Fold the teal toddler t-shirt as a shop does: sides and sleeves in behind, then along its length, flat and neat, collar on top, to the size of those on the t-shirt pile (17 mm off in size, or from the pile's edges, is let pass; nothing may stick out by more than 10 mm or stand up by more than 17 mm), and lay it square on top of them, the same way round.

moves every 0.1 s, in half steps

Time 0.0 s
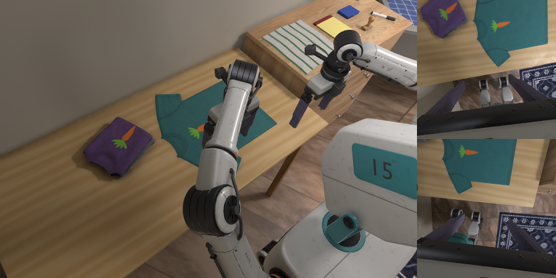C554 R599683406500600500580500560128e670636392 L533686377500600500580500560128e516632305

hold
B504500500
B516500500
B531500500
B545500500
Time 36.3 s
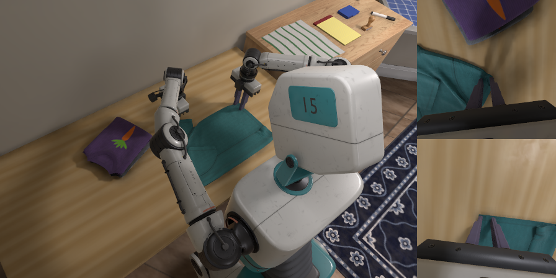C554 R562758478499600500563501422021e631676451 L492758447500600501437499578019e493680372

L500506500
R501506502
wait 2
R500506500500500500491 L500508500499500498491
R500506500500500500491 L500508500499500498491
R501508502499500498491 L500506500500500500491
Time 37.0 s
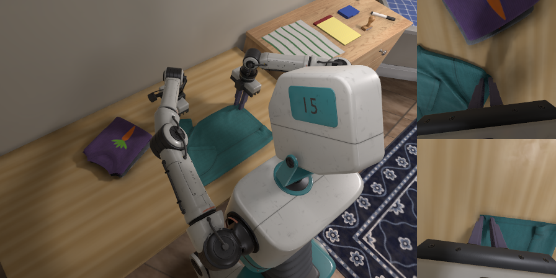C554 R562758478499600500563501422011e631676451 L492758447500600501437500577010e493680372

L500508500500500500494
R500506500500500500495 L500508500500500500495
R500506500500500500495 L500508500498500501495
R500508500500500500495
hold
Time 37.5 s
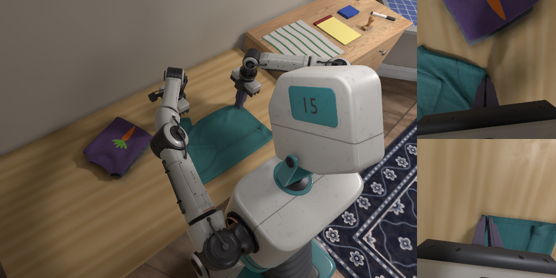C554 R562758478499600501563501422003e631676451 L492758447499600501437499577002e493680372

hold
hold
hold
hold
hold
hold
hold
L500510500
hold
L500508500
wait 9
L500510500
hold
L500508500
hold
hold
hold
hold
hold
hold
hold
hold
L500510500
hold
L500508500
hold
hold
hold
hold
hold
hold
hold
L500510500
hold
L500508500
hold
hold
R502502499 L502498499
R502500499500500500500 L502488496502500499500
R502494499501500502500 L503474495503500500500
R502488499502500503500 L505462493504500502500
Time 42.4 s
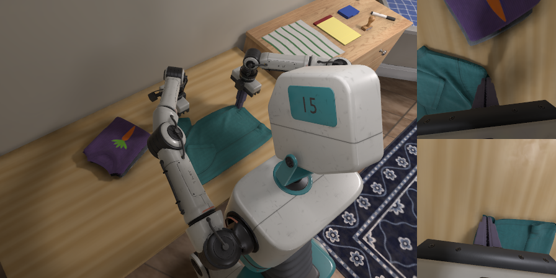C554 R562757477499600501563501422003e632676451 L492755446499600502437498577002e491677371

R502486499 L507460492502500503500
R502488499504500502500 L505462491502500503500
R502488499504500502500 L510464490504500502500
R503488498505500503500 L510466487504500502500
R502490496505500503500 L513466485502500503500
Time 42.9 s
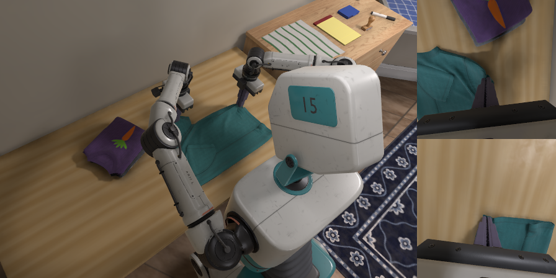C554 R563753477496600505563506422003e636674450 L495745443497600505437494577002e488668366

R502492496504500505500 L515466483504500505500
R505490496504500505500 L515468480505500503500
R505490496505500503500 L516472478505500503500
R503492495505500503500 L517474476505500503500
R505494493505500503500 L520478477505500503500
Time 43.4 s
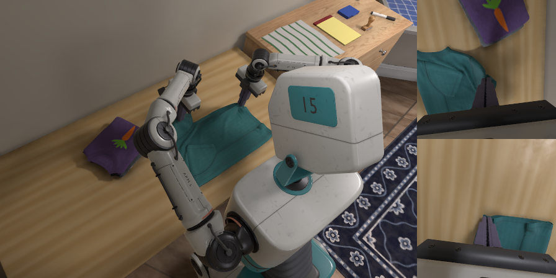C554 R563751476493599509563511423003e640674449 L499737439493599510437488577002e485658359

R505494493505500503500 L520480477502500503500
R505494493505500503500 L520484474502500503500
R507494492504500505500 L522486473505500503500e501466476
R508494491504500505500 L522486473505500503500
R507494492505500503500 L520488474504500505500
